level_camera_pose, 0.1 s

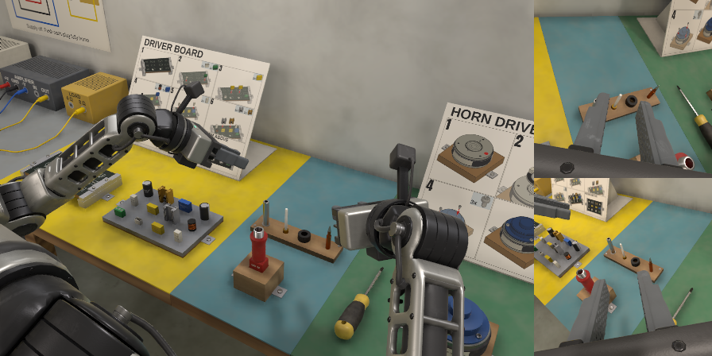R 125 431 567, -22 47 85, 97 0 25, 30. L -54 479 794, 76 57 33, 46 -10 -88, 28. Base. Camera 691, 0 55 84, 100 -1 0
R531608392478547585597500525030 L486620448576557533546490412028 B500500500

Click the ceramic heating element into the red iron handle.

R533612397483551584598500520030 L496628450570560538551494414028
